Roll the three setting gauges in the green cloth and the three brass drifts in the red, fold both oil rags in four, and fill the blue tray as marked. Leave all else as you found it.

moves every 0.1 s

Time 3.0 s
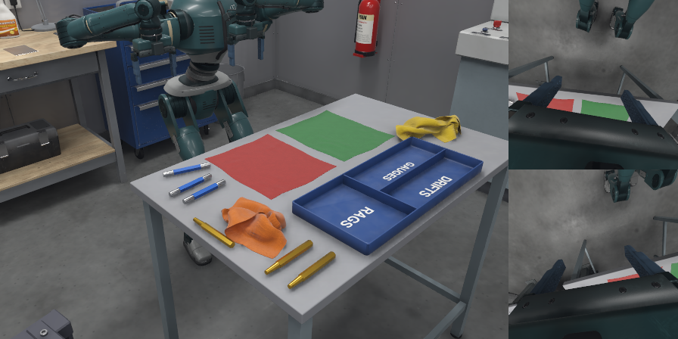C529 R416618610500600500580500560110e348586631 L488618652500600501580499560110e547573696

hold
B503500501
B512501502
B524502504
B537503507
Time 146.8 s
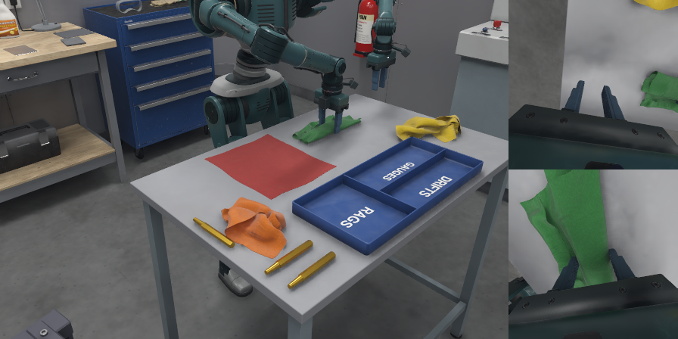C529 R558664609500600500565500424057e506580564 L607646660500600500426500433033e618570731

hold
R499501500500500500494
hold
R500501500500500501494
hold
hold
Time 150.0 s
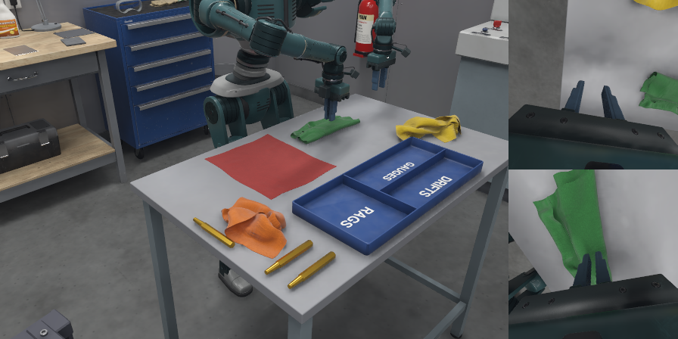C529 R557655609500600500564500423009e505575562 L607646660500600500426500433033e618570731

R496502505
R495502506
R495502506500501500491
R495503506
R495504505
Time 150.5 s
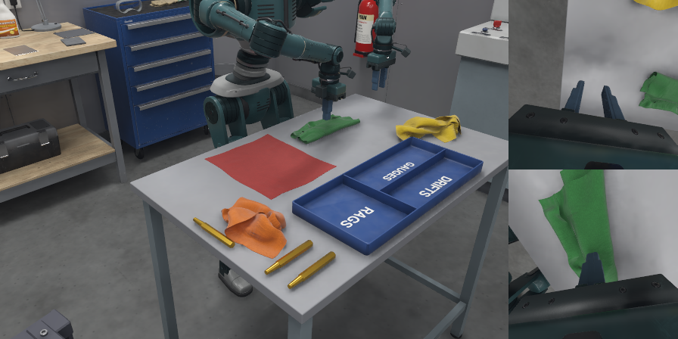C529 R555656612500600500563500423000e505576563 L607646660500600500426500433033e618570731

R496504504
R497504503
R498503503
R499503502
hold
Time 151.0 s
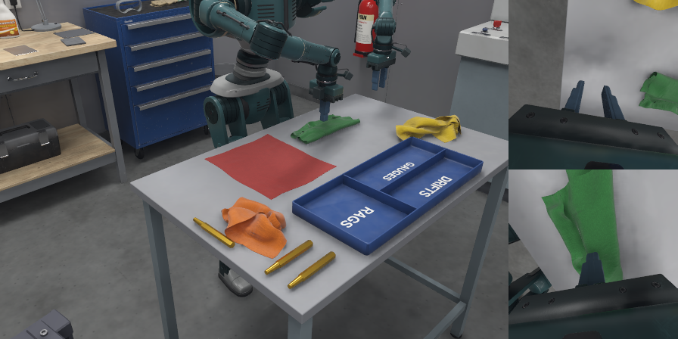C529 R553658613500600500563500423000e505577563 L607646660500600500426500433033e618570731

R500502500
hold
hold
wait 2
R499503500
R499505500
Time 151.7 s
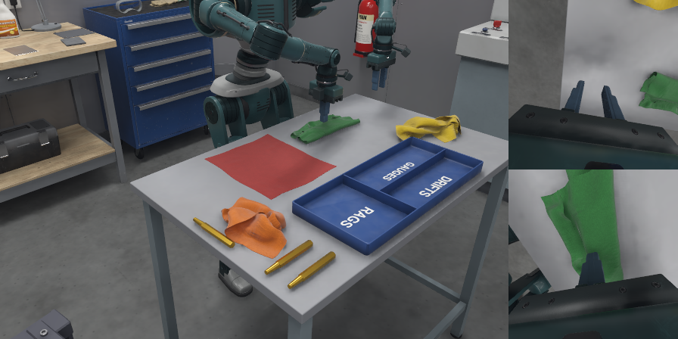C529 R553659613500600500563500423000e505578563 L607646660500600500426500433033e618570731

R500505500
hold
R500501500
R500501499
R503502497
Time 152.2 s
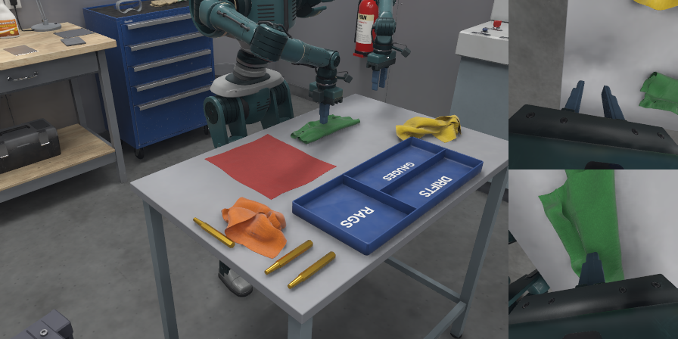C529 R553660613500600500563500423000e505579563 L607646660500600500426500433033e618570731

R505502494
R506501494
R506501493
R507502493
R507502493
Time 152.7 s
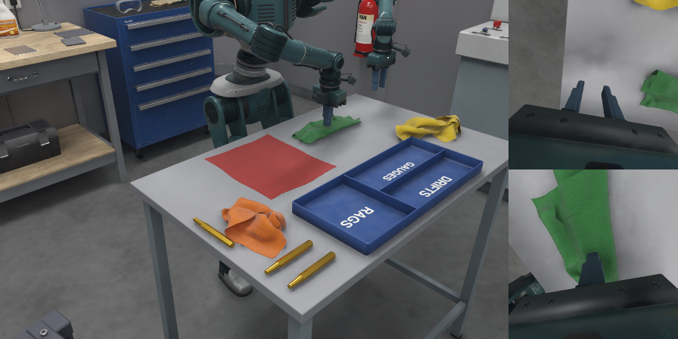C529 R556661610500600500563500423000e505579563 L607646660500600500426500433033e618570731

R506502493
R506502494
R506502493
R507501493
R506501493
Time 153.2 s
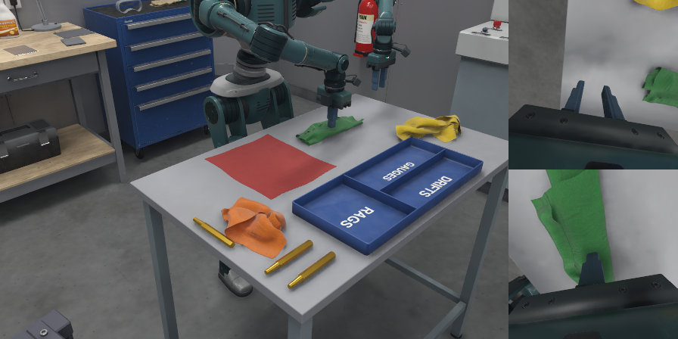C529 R559661607500600500563500423000e506579563 L607646660500600500426500433033e618570731

R506501493
R506501493
R507501493
R507501494
R506502494
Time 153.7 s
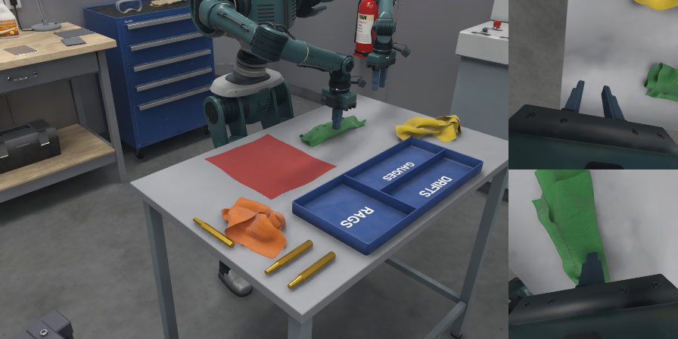C529 R563661603500600500563500423000e506579564 L607646660500600500426500433033e618570731

R506502493
R506501493
R506501493
R506501494
hold
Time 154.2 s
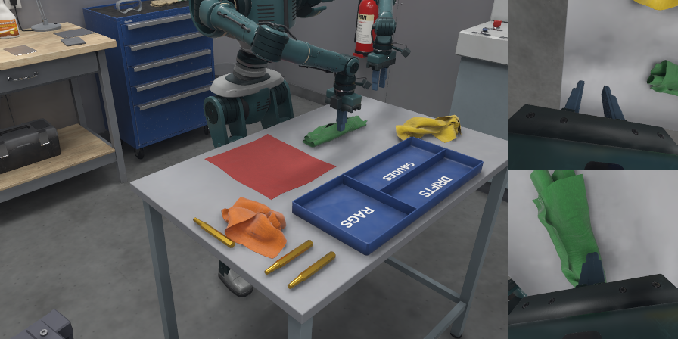C529 R566660599500600500563500423000e506579564 L607646660500600500426500433033e618570731

hold
hold
hold
hold
R500499501
R500497501500499499500
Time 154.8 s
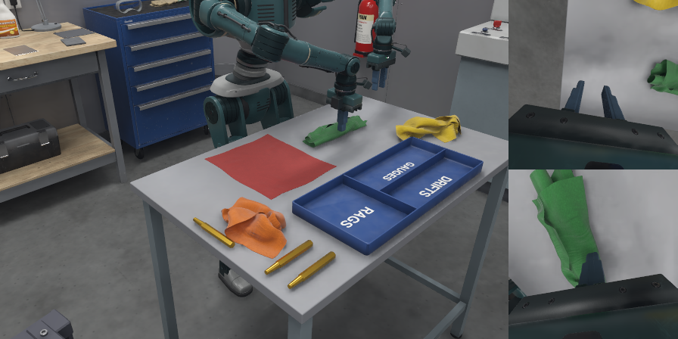C529 R566660599500600500563500423000e506579564 L607646660500600500426500433033e618570731

R500496501
R499497502
R497499505
R495500508
R493500510
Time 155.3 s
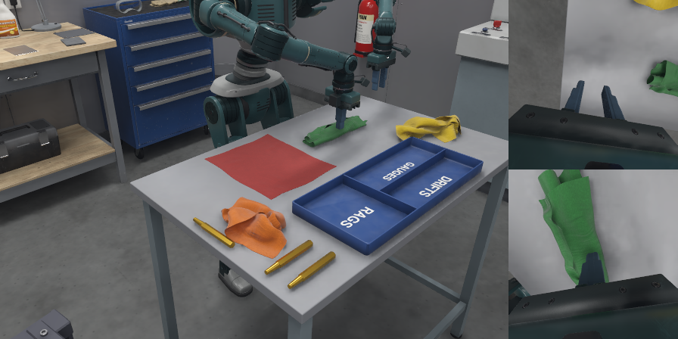C529 R565659602501600500564500423000e506578564 L607646660500600500426500433033e618570731

R492500510
R492501509
R493501509
R494501508
R494501507
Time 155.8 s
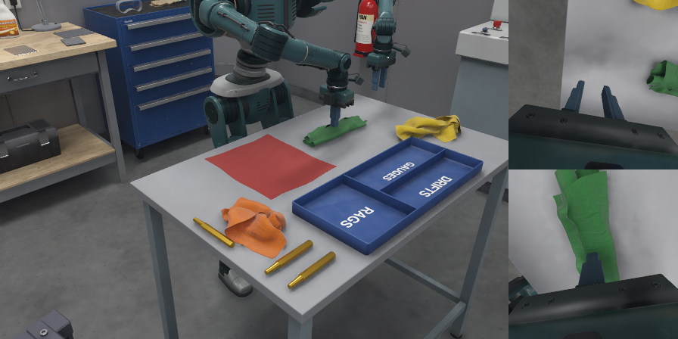C529 R561660606501600500564500423000e506579564 L607646660500600500426500433033e618570731

R494501507
R494501507
R494501506
R494501506
R495502505
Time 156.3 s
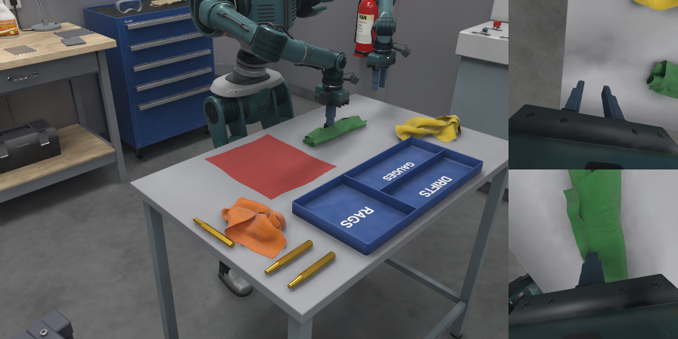C529 R558660610501600500564500423000e506579563 L607646660500600500426500433033e618570731

R495503505
R495503506
R496503506
R496503505
R496503505
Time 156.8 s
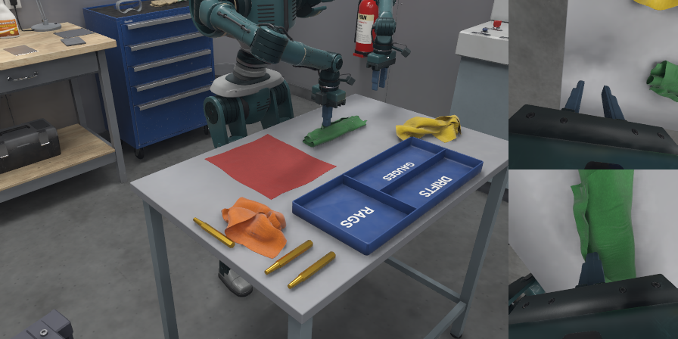C529 R555662612501600500564500423000e506580564 L607646660500600500426500433033e618570731

R496504504
R496504504
R497503504
R498503503
R498502502
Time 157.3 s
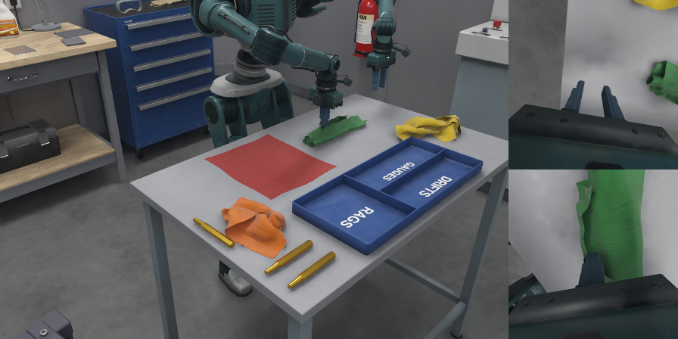C529 R554664614501600500564500423000e506581564 L607646660500600500426500433033e618570731

R498502501
hold
hold
hold
hold
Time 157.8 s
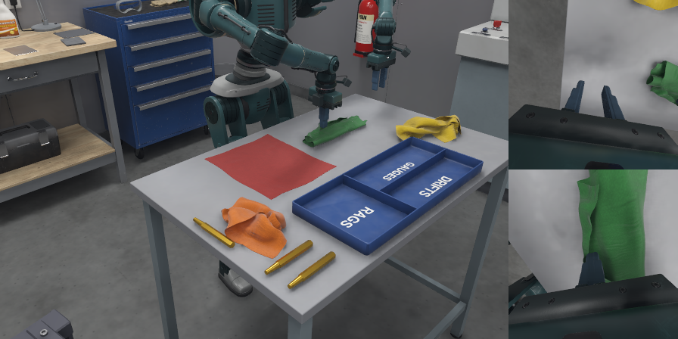C529 R553664614501600500564500423000e506582564 L607646660500600500426500433033e618570731

hold
R499500499
R498500498
R496500496
R494500494
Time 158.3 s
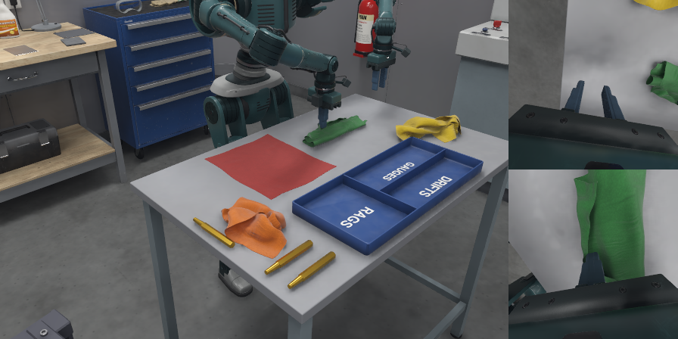C529 R552664613501600500564500423000e505581563 L607646660500600500426500433033e618570731

R492500493500501500500
R491500492
R490500491
R490500491500500501500
R490500492
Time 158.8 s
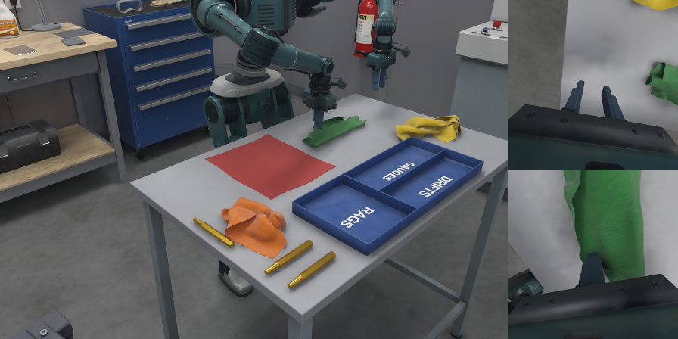C529 R548664609500600500563500423000e500581560 L607646660500600500426500433033e618570731

R489500492
R489500492
R490500492
R490500492
R490500493
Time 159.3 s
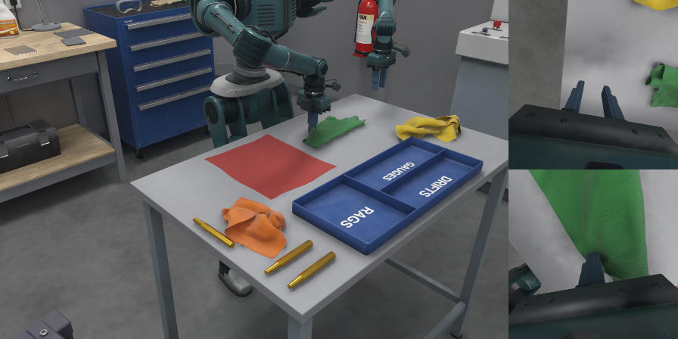C529 R542664605500600500563500423000e494580557 L607646660500600500426500433033e618570731

R489500492
R489500493e490495495
R489501492e490494495
R490501493
R490500493
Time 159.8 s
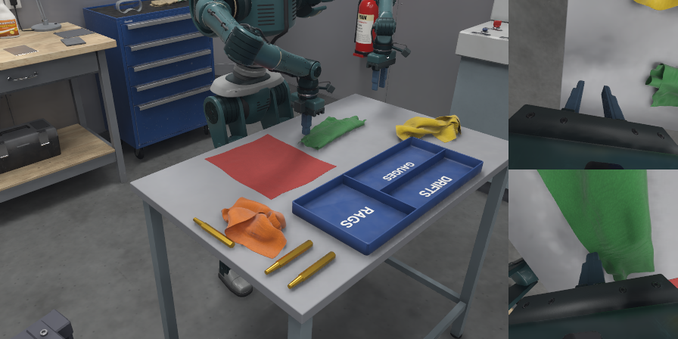C529 R537664601500600500563500423000e489578554 L607646660500600500426500433033e618570731

R491500494
R493500495
R494500496
R496500497
R497500498
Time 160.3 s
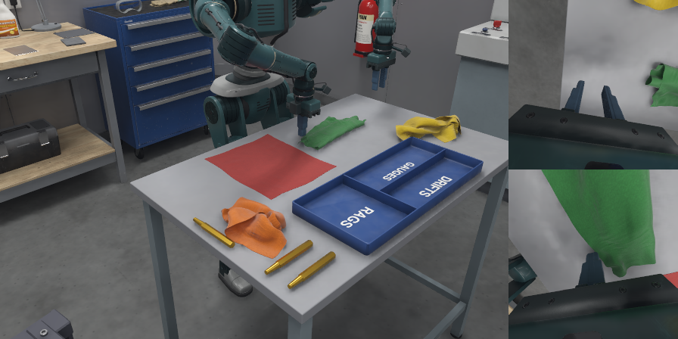C529 R534664598500600500563500423000e485577553 L607646660500600500426500433033e618570731

R499500499
hold
hold
R500498500
R500496500500499500500
R501492501500498500500
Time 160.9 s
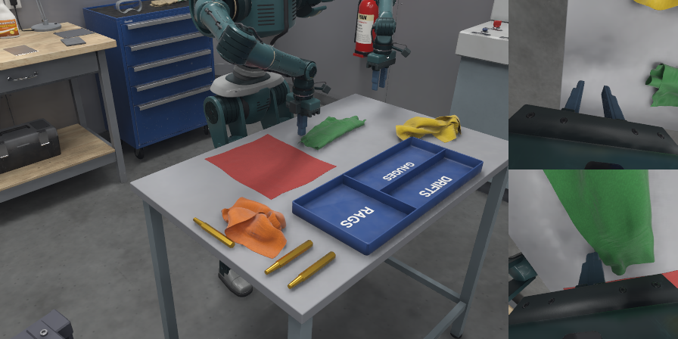C529 R533663598500600500564500423000e484576552 L607646660500600500426500433033e618570731

R502489502500497500500
R504488503500497500500
R507489504500497500500
R514490507
R521492509
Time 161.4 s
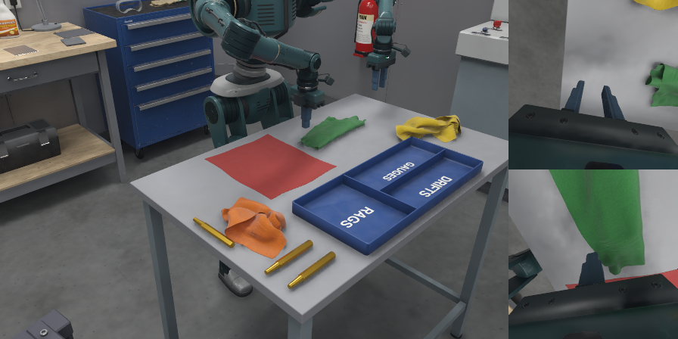C529 R538657601500600500567500426000e487574553 L607646660500600500426500433033e618570731

R526494511
R528495511
R527497510
R525499509
R524501508
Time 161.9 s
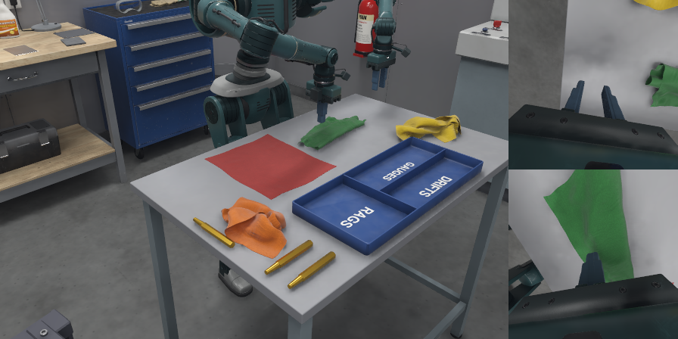C529 R551655606500600500567500426000e499575559 L607646660500600500426500433033e618570731

R524501508
R521501507
R517502506
R511503504
R506504502
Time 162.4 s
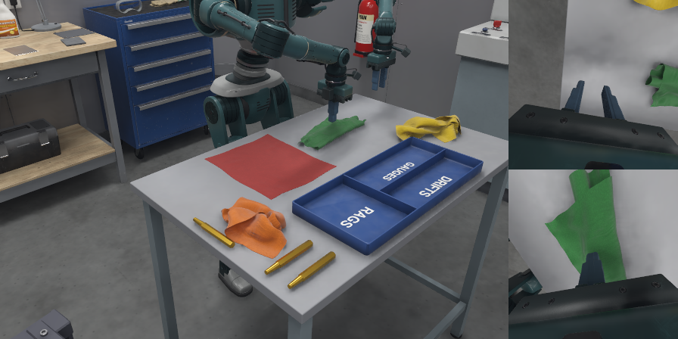C529 R560657609500600500567500426000e507577564 L607646660500600500426500433033e618570731

R502505501
R501505500
R501504500
hold
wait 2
R499502500
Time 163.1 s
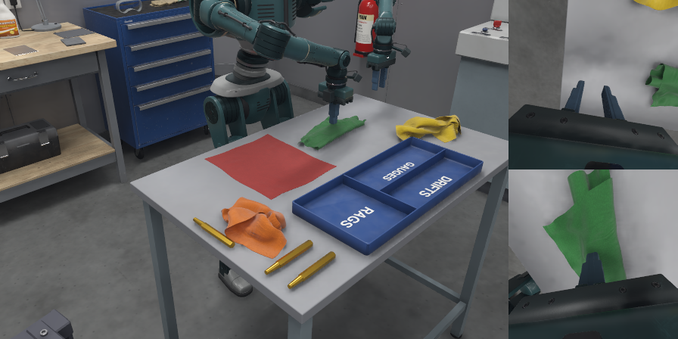C529 R561658609500600500567500426000e507578565 L607646660500600500426500433033e618570731

R499504500
R499505500
hold
R500502500
hold
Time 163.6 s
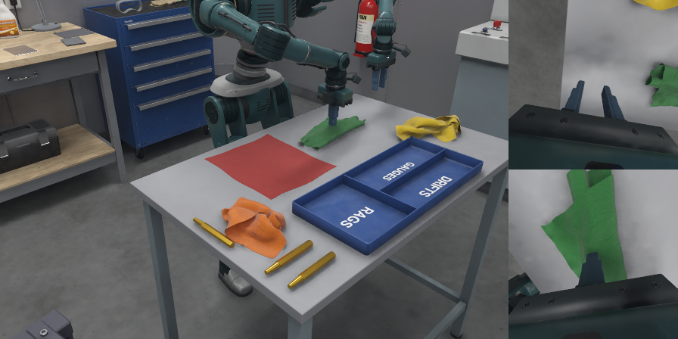C529 R560660609500600500567500426000e507579565 L607646660500600500426500433033e618570731

R501501498
R504501496
R506502494
R506502493
R506501493
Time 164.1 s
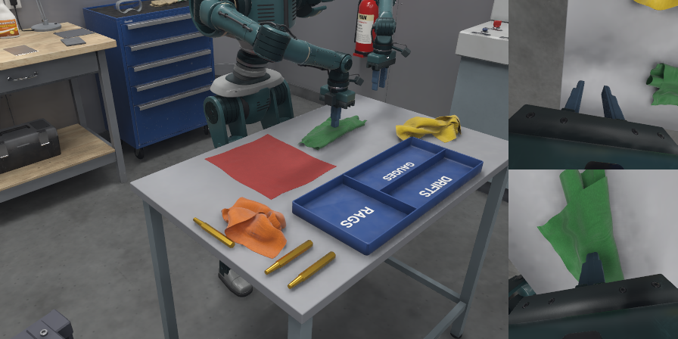C529 R562661607500600500567500426000e507579565 L607646660500600500426500433033e618570731

R506502493
R506502493
R506502493
R506501493
R506501493
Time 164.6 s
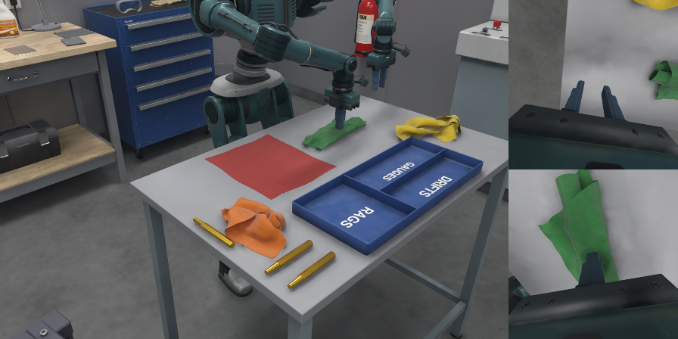C529 R565661604500600500567500426000e508579565 L607646660500600500426500433033e618570731

R507502493
R507501494
R506501494
R506501494
R506501494
